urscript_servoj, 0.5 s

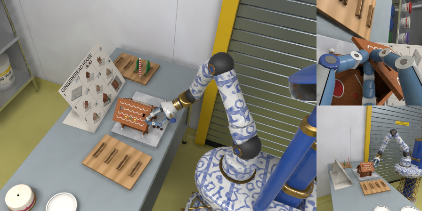R joints 34 35 -3 126 93 61 -114, 519 -78 149, 68 56 -47, 70 -32 63, 4, tips 0 -10 144, 8 6 146, -9 5 146. Torso joints 497. Base. Camera 148 787 1313, 23 -63 -74, -93 -38 3
servoj([0.5995, 0.6133, -0.0578, 2.2012, 1.6283, 1.0686, -1.9979])
rq_move(248)
set_thumb([0.000, -0.010, 0.144])
set_index([0.008, 0.006, 0.146])
set_middle([-0.009, 0.005, 0.146])
set_torso([0.497])
set_base([0.000, 0.000, 0.0000])

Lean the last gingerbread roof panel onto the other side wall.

servoj([0.5838, 0.5976, -0.0562, 2.2294, 1.6607, 1.0224, -1.8721])
rq_move(245)
set_thumb([0.000, -0.005, 0.142])
set_index([-0.014, -0.003, 0.132])
set_middle([0.014, 0.002, 0.133])
